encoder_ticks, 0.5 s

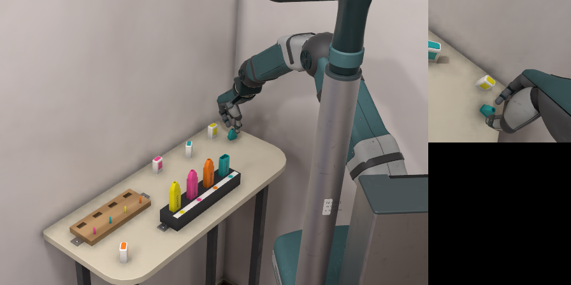R joints -18 49 79 19 -15, 703 213 44, -1 -17 -99, 87 49 -9, 13, tips 15 27 124, 15 67 125, 6 43 74. Torso joints 574. Base. Camera -905 455 1083, 82 -10 -56, -10 -99 3
1846,2605,2950,2265,1878,13,15,27,124,15,67,125,6,43,74,574,0,0,2048

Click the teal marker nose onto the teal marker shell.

1846,2627,2956,2233,1881,9,15,30,124,15,64,125,6,43,74,574,0,0,2048
